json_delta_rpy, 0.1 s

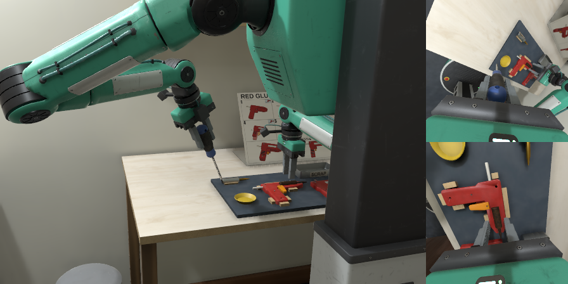R 498 -135 67, 1 0 -100, 100 0 1, 33. L 381 184 236, 16 -39 -91, 39 -82 42, 32. Base. Camera -686 462 562, 92 -26 -29, -27 -96 1

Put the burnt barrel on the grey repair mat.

{"right": {"position": {"x": -0.1, "y": 0.1, "z": -5.6}}, "left": {"grip": 0.00}}
